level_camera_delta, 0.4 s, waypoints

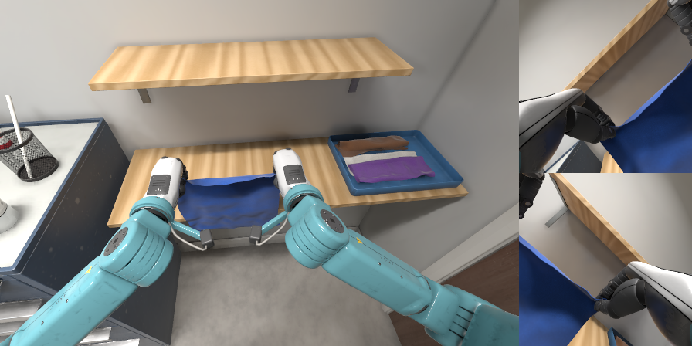R 44 390 362, -7 77 64, -9 -64 76, 0, tips 16 39 125, 21 49 125, 6 43 123. L -169 389 339, -7 77 64, 8 64 -76, 0, tips 14 -40 125, 20 -50 125, 5 -47 126. Base. Camera 563, 0 74 67, 100 0 0

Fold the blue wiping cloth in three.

R496504541489500499500t502525489i499483492m499495497 L495504540490500498500t504474489i499516492m500509495 B500500500
